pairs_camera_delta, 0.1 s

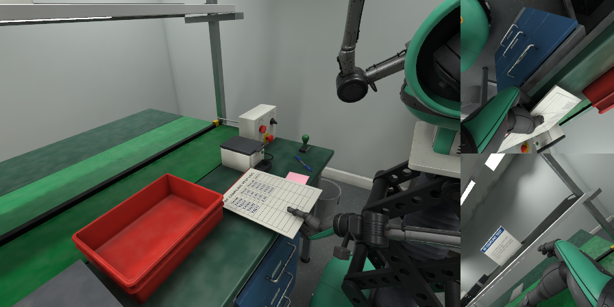R 106 -459 603, -88 33 -34, -46 -47 75, 96, tips 15 -12 123, 21 106 124, 4 106 125, -13 107 122, -28 104 102. L 178 172 705, -69 -46 56, 6 -80 -59, 0, tips 16 -42 124, 18 -54 125, 5 -53 125, -12 -52 120, -27 -50 109. Camera 1300, -7 -87 -48

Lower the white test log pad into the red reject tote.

R: position x=-1 y=+0 z=+0 | L: position x=-14 y=-29 z=-8 rotation rx=+6.4 ry=-5.3 rz=+4.5 thumb thumb_x=+4 thumb_y=-33 thumb_z=-18 index index_x=+2 index_y=+20 index_z=-9 middle middle_x=+0 middle_y=+8 middle_z=-4 ring ring_x=+0 ring_y=+1 ring_z=+0 little little_x=+0 little_y=+0 little_z=+0
